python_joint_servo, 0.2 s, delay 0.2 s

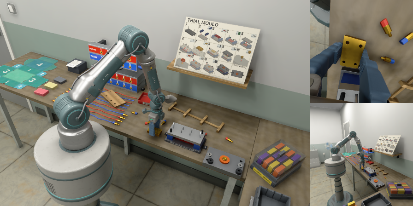R joints 14 46 119 7 12 55, 490 -109 32, 5 1 -100, 97 23 6, 48. Torso joints 307. Camera -377 -811 1059, 62 51 -60, 65 -76 2
arm.servo_j([0.248, 0.809, 2.070, 0.129, 0.210, 0.965])
arm.gripper.move(0.048)
torso.move(0.307)

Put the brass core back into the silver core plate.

arm.servo_j([0.262, 0.605, 2.079, 0.066, 0.409, 1.016])
arm.gripper.move(0.040)
